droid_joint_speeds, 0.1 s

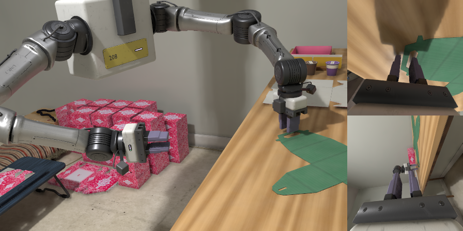R joints 51 70 -89 119 -80 -29 54, 492 -245 869, 80 60 0, -1 0 -100, 20. L joints 85 16 -105 58 94 -73 107, 661 126 806, 0 0 -100, 91 -41 0, 23. Torso joints 253. Base. Camera 1110 -820 1282, -65 66 -38, 73 67 -10

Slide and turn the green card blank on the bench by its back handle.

[0.00, -0.01, 0.00, 0.00, 0.01, 0.00, -0.01, 0.79, -0.05, -0.02, 0.01, -0.07, -0.02, 0.03, -0.04, 0.76, 0.000, 0.000, 0.000, 0.00]
